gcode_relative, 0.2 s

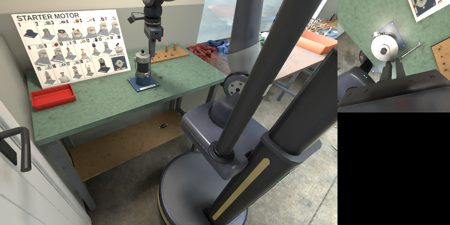R 445 169 1004, 0 0 -100, 98 -21 0, 14. Base. Camera -227 519 1353, 59 -43 -69, -51 -85 9

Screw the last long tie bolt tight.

G91 G1 X3.5 Y-0.3 Z-0.6 A0.5 B0.1 C24.2 S23.8
